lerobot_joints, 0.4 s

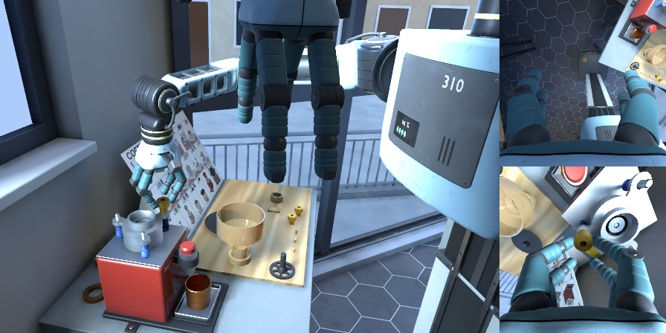R joints 80 48 -86 91 -103 88 -163, 525 -253 226, 4 -9 -99, 89 45 0, 22, tips 18 -18 131, 19 21 131, -19 18 131, -19 -18 131. L joints 142 43 -109 107 -50 97 -30, 383 152 506, 0 0 -100, 0 -100 0, 112, tips 19 66 131, 19 -66 131, -19 -66 131, -19 66 131. Torso joints 785. Base. Camera 460 435 605, -17 -89 -42, -98 17 3
{"right_j1.pos": 79.6, "right_j2.pos": 47.8, "right_j3.pos": -85.8, "right_j4.pos": 91.0, "right_j5.pos": -102.7, "right_j6.pos": 88.2, "right_j7.pos": -163.5, "right_grip.pos": 20, "right_thumb_x.pos": 18.1, "right_thumb_y.pos": -17.9, "right_thumb_z.pos": 131.0, "right_index_x.pos": 18.6, "right_index_y.pos": 20.6, "right_index_z.pos": 131.3, "right_middle_x.pos": -18.6, "right_middle_y.pos": 18.1, "right_middle_z.pos": 130.8, "right_ring_x.pos": -18.6, "right_ring_y.pos": -18.1, "right_ring_z.pos": 130.7, "left_j1.pos": 142.0, "left_j2.pos": 42.6, "left_j3.pos": -108.8, "left_j4.pos": 106.8, "left_j5.pos": -49.6, "left_j6.pos": 97.2, "left_j7.pos": -29.5, "left_grip.pos": 100, "left_thumb_x.pos": 18.6, "left_thumb_y.pos": 66.1, "left_thumb_z.pos": 131.0, "left_index_x.pos": 18.6, "left_index_y.pos": -66.1, "left_index_z.pos": 131.1, "left_middle_x.pos": -18.6, "left_middle_y.pos": -66.1, "left_middle_z.pos": 131.1, "left_ring_x.pos": -18.6, "left_ring_y.pos": 66.1, "left_ring_z.pos": 131.0, "t1.pos": 785.2, "forward.pos": 0.0, "left.pos": 0.0, "turn_left.pos": 0.0}

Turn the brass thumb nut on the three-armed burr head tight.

{"right_j1.pos": 79.6, "right_j2.pos": 47.9, "right_j3.pos": -85.8, "right_j4.pos": 91.1, "right_j5.pos": -102.7, "right_j6.pos": 88.1, "right_j7.pos": -164.8, "right_grip.pos": 2, "right_thumb_x.pos": 18.1, "right_thumb_y.pos": 10.3, "right_thumb_z.pos": 115.8, "right_index_x.pos": 18.6, "right_index_y.pos": -22.2, "right_index_z.pos": 105.0, "right_middle_x.pos": -18.6, "right_middle_y.pos": -21.2, "right_middle_z.pos": 105.9, "right_ring_x.pos": -18.6, "right_ring_y.pos": 21.3, "right_ring_z.pos": 105.8, "left_j1.pos": 142.0, "left_j2.pos": 42.6, "left_j3.pos": -108.8, "left_j4.pos": 106.8, "left_j5.pos": -49.6, "left_j6.pos": 97.2, "left_j7.pos": -29.5, "left_grip.pos": 100, "left_thumb_x.pos": 18.6, "left_thumb_y.pos": 66.1, "left_thumb_z.pos": 131.0, "left_index_x.pos": 18.6, "left_index_y.pos": -66.1, "left_index_z.pos": 131.1, "left_middle_x.pos": -18.6, "left_middle_y.pos": -66.1, "left_middle_z.pos": 131.1, "left_ring_x.pos": -18.6, "left_ring_y.pos": 66.1, "left_ring_z.pos": 131.0, "t1.pos": 785.2, "forward.pos": -0.1, "left.pos": 0.0, "turn_left.pos": 0.0}
